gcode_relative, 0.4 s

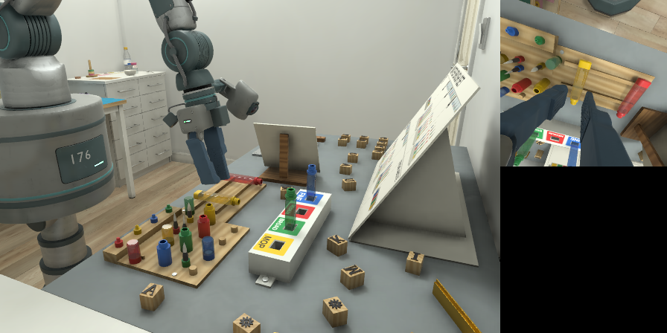R 560 -11 68, 23 -1 -97, -1 100 -1, 28. Base. Camera 915 -613 336, -40 85 -34, 91 42 -2

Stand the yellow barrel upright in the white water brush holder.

G91 G1 X1.5 Y0.9 Z4.7 A0.8 B24.3 C-0.2 S27.9
